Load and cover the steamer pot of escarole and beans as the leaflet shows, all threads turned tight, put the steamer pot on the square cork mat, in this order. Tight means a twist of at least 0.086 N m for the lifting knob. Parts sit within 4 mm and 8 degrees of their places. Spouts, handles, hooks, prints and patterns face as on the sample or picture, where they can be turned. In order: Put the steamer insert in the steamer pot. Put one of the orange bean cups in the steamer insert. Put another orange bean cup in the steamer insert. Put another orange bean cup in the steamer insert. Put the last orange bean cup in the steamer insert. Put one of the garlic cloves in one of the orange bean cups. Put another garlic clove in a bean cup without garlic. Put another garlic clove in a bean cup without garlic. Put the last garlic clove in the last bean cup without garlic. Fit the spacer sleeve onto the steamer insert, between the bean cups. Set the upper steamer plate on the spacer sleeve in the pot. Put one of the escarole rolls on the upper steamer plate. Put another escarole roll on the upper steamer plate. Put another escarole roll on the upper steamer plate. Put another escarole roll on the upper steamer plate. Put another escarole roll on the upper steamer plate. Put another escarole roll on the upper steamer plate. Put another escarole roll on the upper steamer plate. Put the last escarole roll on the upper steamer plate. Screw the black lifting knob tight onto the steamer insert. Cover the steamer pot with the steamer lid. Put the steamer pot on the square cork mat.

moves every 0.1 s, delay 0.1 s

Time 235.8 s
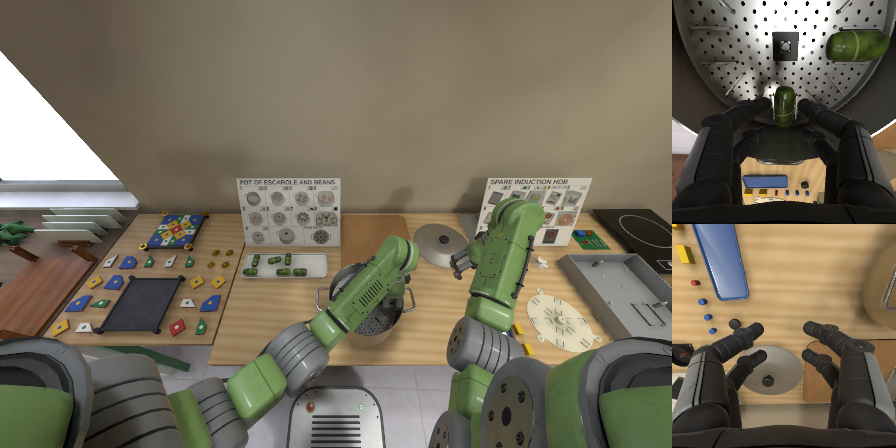C550 R602660336500600500400500500043t518470646i518530646m482530646r482470646e565617271 L541677323507600500498500600029t518522646i518478647m482478646r482522646e480625271 E500549

hold
hold
hold
L499493499
L498485499i500499500
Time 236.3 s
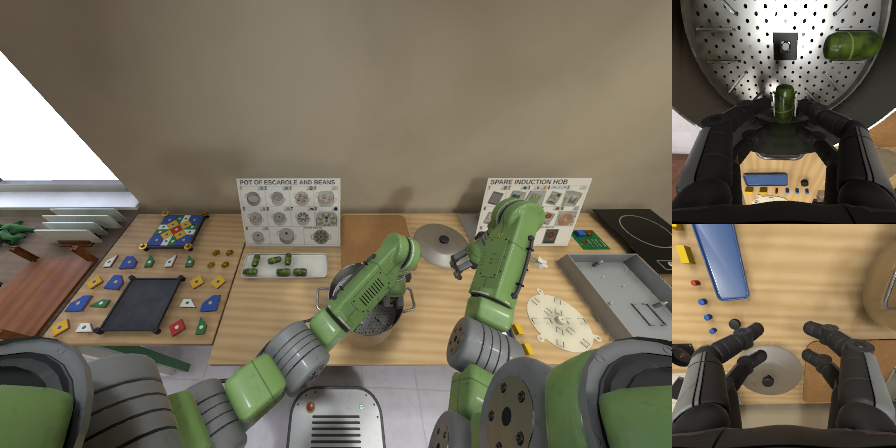C550 R602660336500600500400500500043t518470646i518530646m482530646r482470646e565617271 L541675323507600500498500600029t518522646i518478647m482477646r482522646e481624271 E500549

L496479498
L494476499
L489483502
L483492506
